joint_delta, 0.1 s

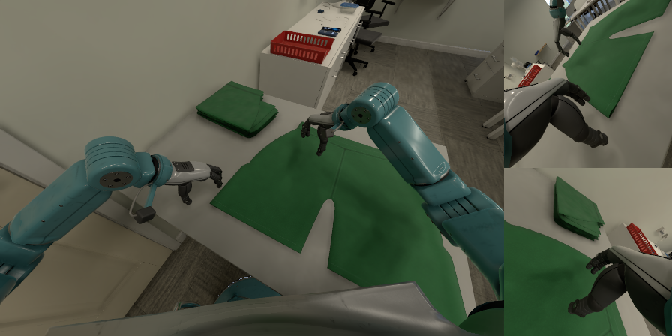R joints 48 41 -28 113 42 -87 25, 552 -245 72, -3 0 -100, 98 21 -3, 75, tips 15 2 124, 21 93 125, 4 92 125. L joints 47 42 -44 133 56 -79 8, 410 104 61, 0 0 -100, -52 86 0, 75, tips 15 -2 125, 21 -92 126, 4 -93 125. Torso joints 212. Base. Head -6 54. Camera 182 -7 475, 58 -6 -81, -10 -100 0

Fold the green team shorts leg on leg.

R519490495451507525460487t500512501i500492501m500495500 L519496491468563514407492t500499499i500503500m500504500 B500500500
